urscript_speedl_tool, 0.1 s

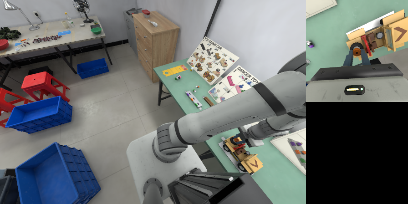R 521 651 159, 0 100 0, 11 0 -99, 24. Base. Camera 757, 0 83 56, 100 0 0

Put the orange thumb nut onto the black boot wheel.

speedl(in_tool([0.000, 0.000, 0.000, -0.03, 0.04, 2.12]), a=5)
rq_move(255)
set_base([0.000, 0.000, 0.00])
